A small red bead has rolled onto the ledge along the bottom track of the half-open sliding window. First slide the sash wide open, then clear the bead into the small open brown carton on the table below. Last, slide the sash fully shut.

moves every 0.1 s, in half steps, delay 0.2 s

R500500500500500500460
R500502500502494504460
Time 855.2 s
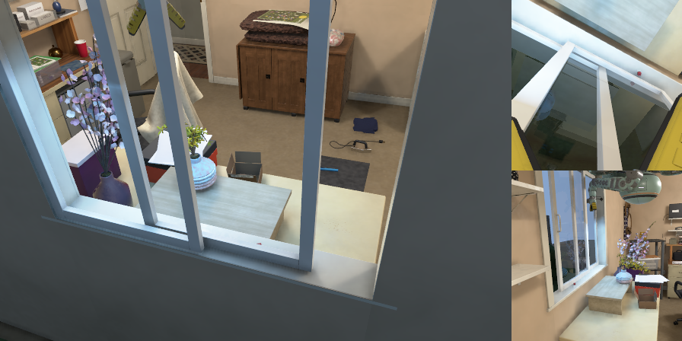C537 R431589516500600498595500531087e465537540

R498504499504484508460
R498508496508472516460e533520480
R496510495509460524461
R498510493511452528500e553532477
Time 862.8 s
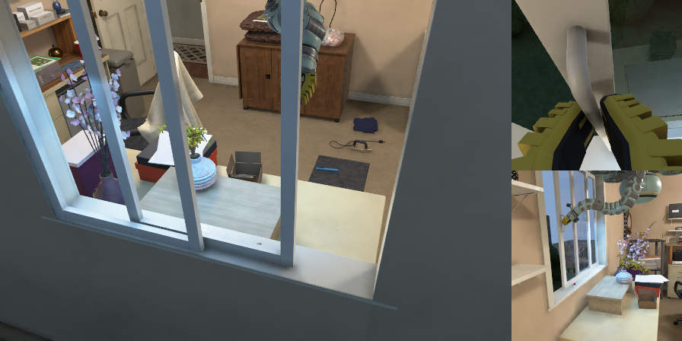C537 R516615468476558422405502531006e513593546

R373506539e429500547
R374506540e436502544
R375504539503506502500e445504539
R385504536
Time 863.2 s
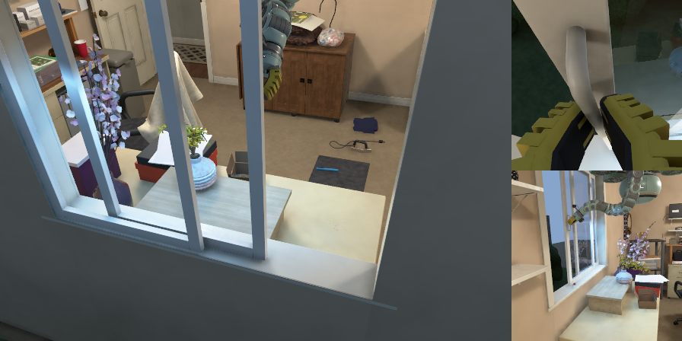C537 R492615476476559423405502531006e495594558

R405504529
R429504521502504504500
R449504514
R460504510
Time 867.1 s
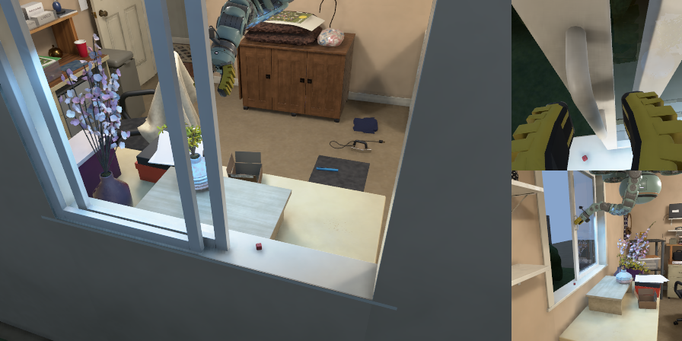C537 R467615484474559424405500533041e486593564

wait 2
R506500512
R516502535e499510534
R528516559501496498500e503522560
R543536575501488496500e507530580
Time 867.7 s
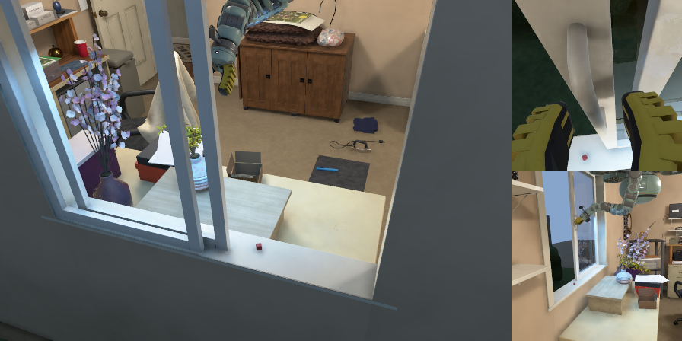C537 R469615487473559424406500533041e485594567

R563562560500474493500e510532576
R579586525502460494500
R578592484502454497500
R563582453500458503500
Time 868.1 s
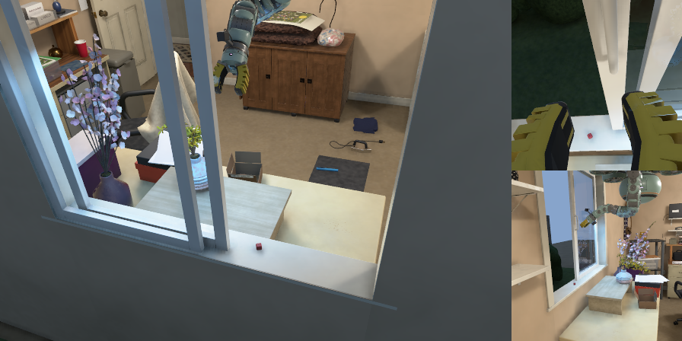C537 R478624498484560422402502521041e487598579

R546564442501466506500
R530544450500476507500
R516526469501488506500
R507512488500496503500
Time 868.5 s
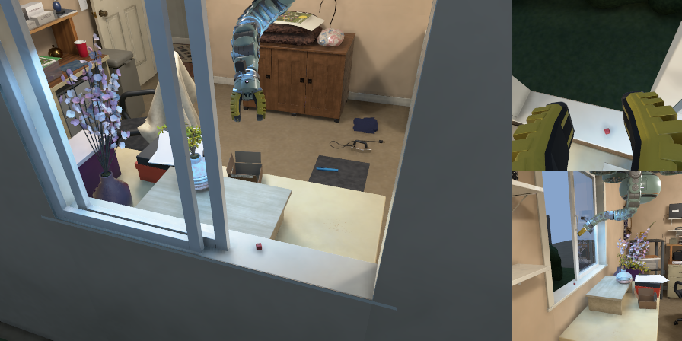C537 R490640488505561421400500494041e490605573

hold
R500500500
hold
R500500500
R500500500
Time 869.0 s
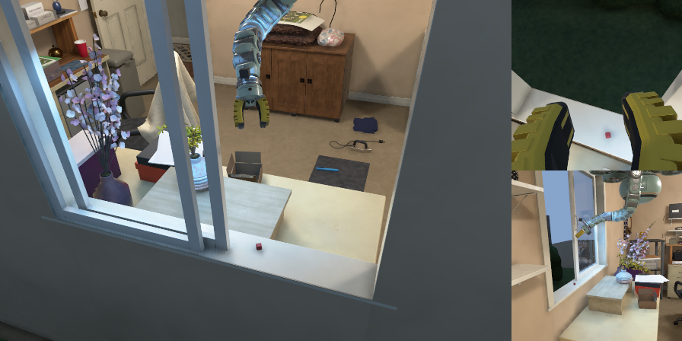C537 R492642486507561421400498490041e493607569

R500506500e501506498
R500514500e501514498
R500520500e498522499
R500526500e498528499
R500534500e498536499
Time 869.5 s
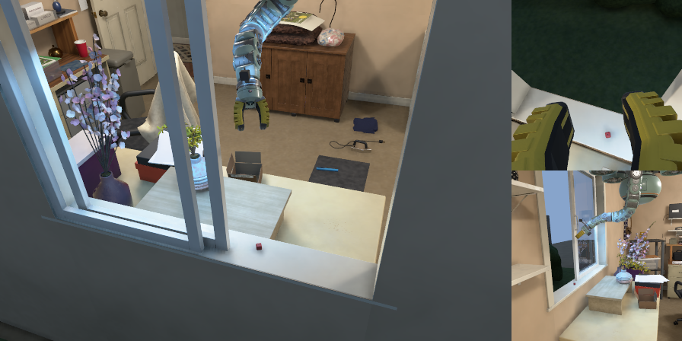C537 R492644486507561421400498490041e493608569

R500540500e501542498
R500548500e501546498
R500552500e504548498
R500550500e504548498
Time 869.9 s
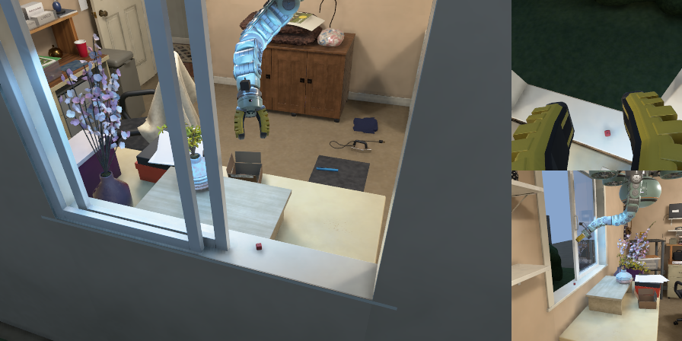C537 R492651486507561421400498491041e493615569

R498546499e501544498
R500544500e498544499
R500546500e500546500
R499546502e500546500
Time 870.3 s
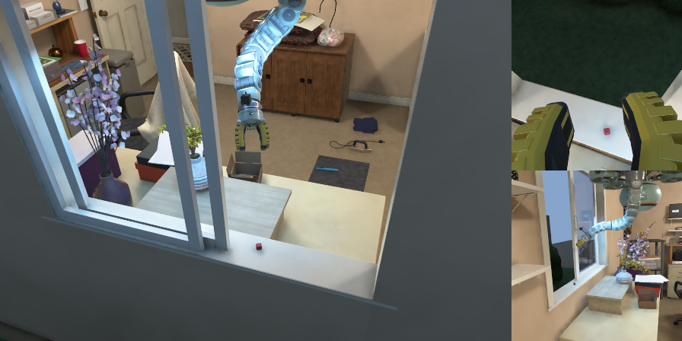C537 R492663486507561421400499490041e493627568

R498544499e500544500
R500546500e500546500
R500546500e500546500
R499544502e500544500
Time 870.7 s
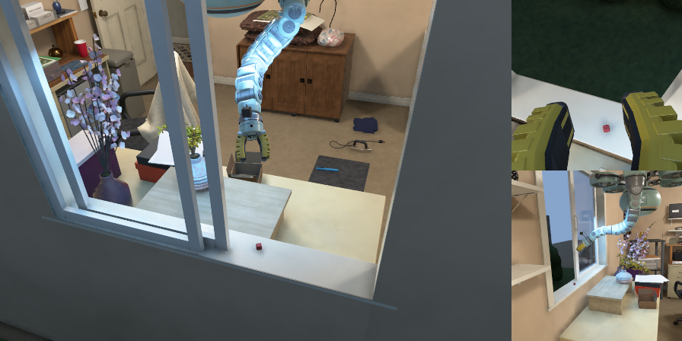C537 R492672486507561421400498490041e493636568

R500540500e500542500
R500540500e500542500
R500542500e500542500
R500542500e500542500
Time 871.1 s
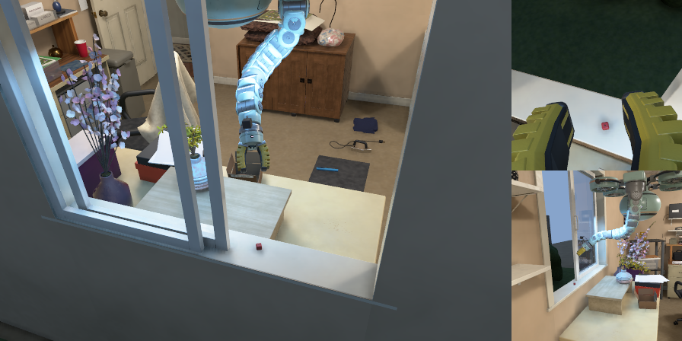C537 R492680486507561421400498491041e493643569

R500542500e498542499
R500546500e500544500
R500544500e501544498
R500540500e500542500
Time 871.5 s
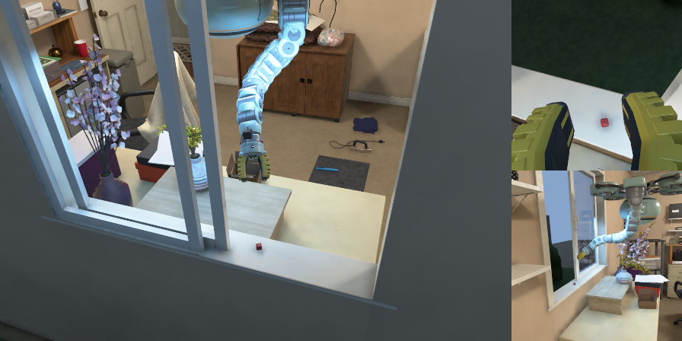C537 R492690486507561421400499490041e493654568

R500542500e500542500
R500544500e501544498
R500542500e501542498
R500536500e498538499
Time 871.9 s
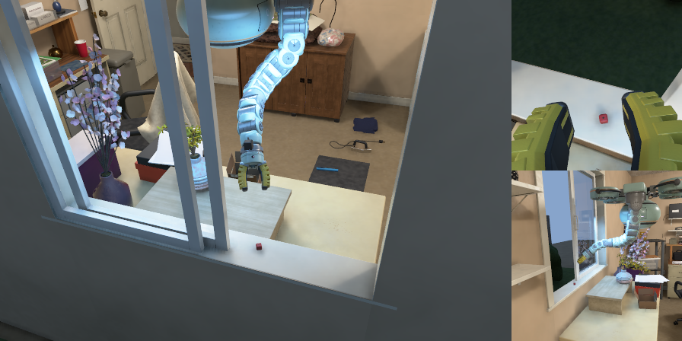C537 R491697486507561421400498491041e493660569

R500540500e498540499
R500542500e500544500
R500544500e501546498
R500544500e500544500
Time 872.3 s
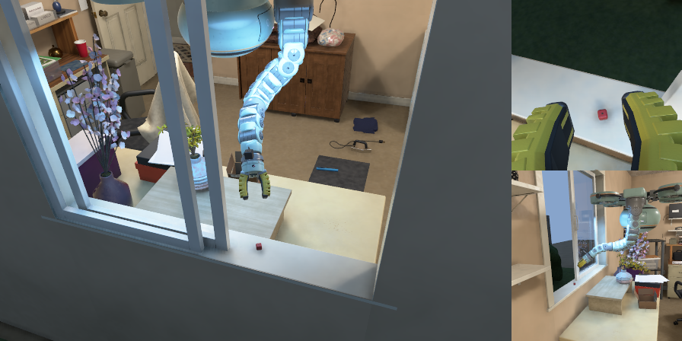C537 R492706486507561421400499490041e493668568

R500546500e500544500
R500544500e500544500
R500542500e500542500
R500540500e500542500
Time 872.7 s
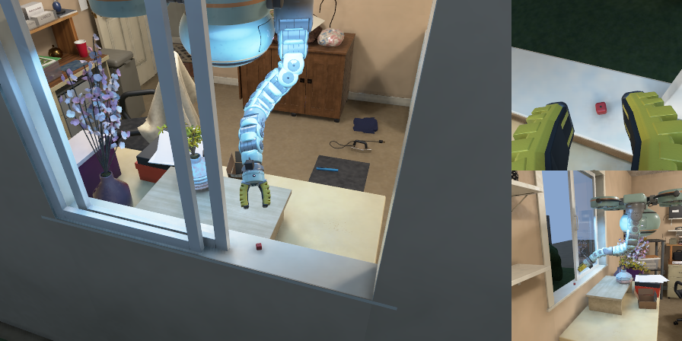C537 R492715486507561421400498490041e493678568

R500542500e500542500
R500542500e498542499
R500544500e500544500
R500542500e500544500
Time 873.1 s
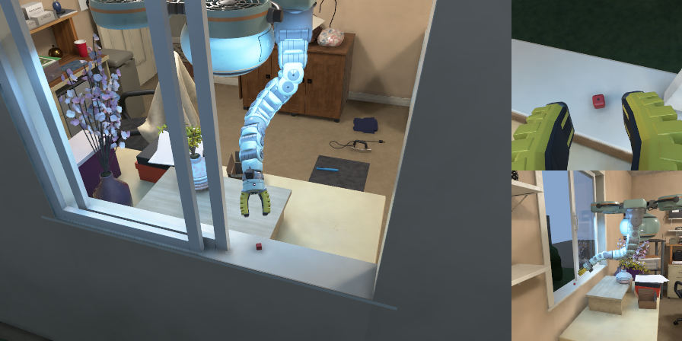C537 R492724486507561421400498490041e493688568

R500542500e500544500
R500540500e498542499
R500536500e497540500
R500528500e497534500
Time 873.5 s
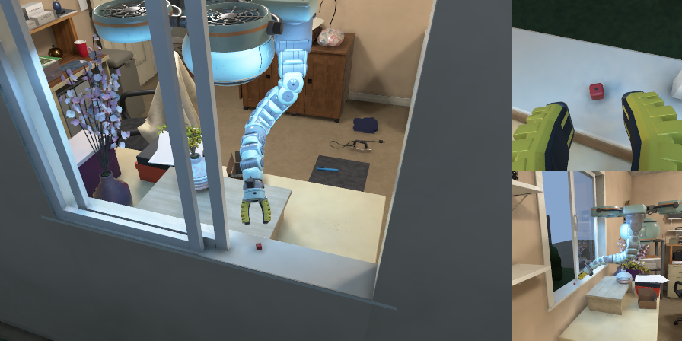C537 R492733486507561421400498490041e493697569

R500522500e498526499
R500514500e500514500
Re500506497
hold
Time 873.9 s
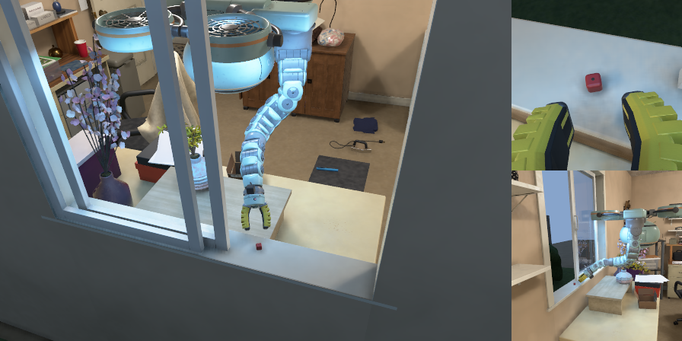C537 R491737486506561421400498491041e493702569

hold
hold
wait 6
R503500477
R504500455501498498500
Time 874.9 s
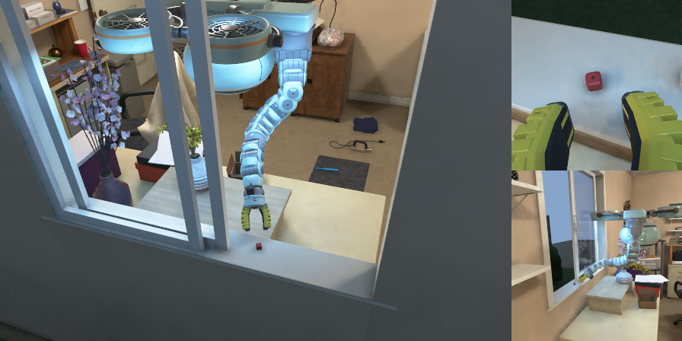C537 R492738486507561421400498491041e492702569

R507502440
R509510449501500498500
R508520463
R504524475
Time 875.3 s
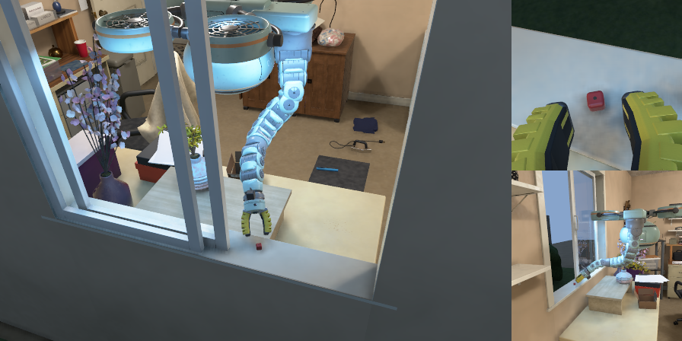C537 R493738477508561421401500489041e496702558

R501528486
R500524490
R499516494
R500506497500500500500
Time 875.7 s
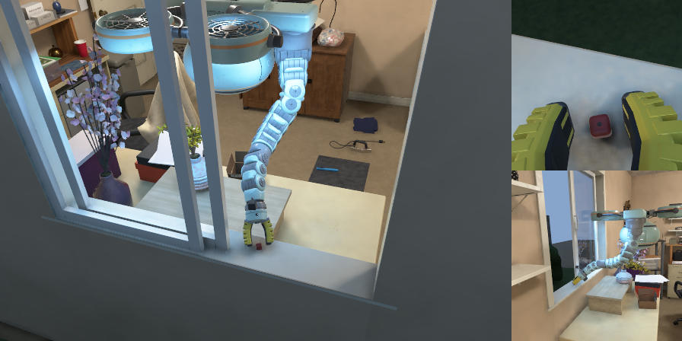C537 R494743472509561421401500489041e500704553

hold
R500502503500500500467
hold
hold
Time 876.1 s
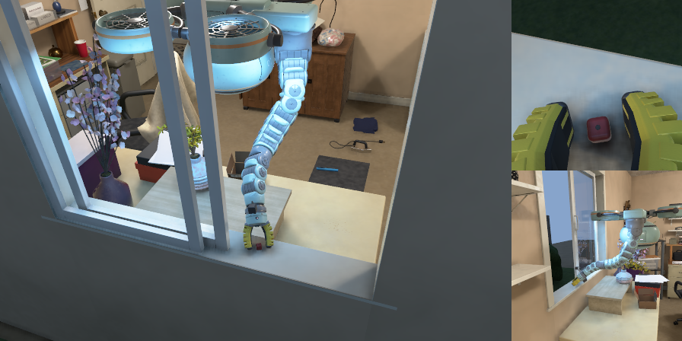C537 R494744471508561421401500489041e500704552

hold
hold
hold
hold
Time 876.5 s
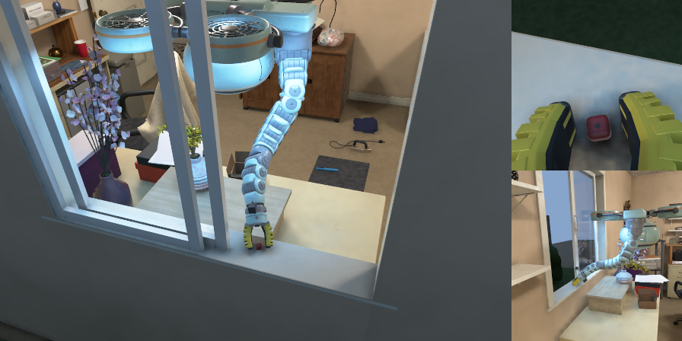C537 R494744472508561421401500490033e500704552

hold
hold
hold
R501480508
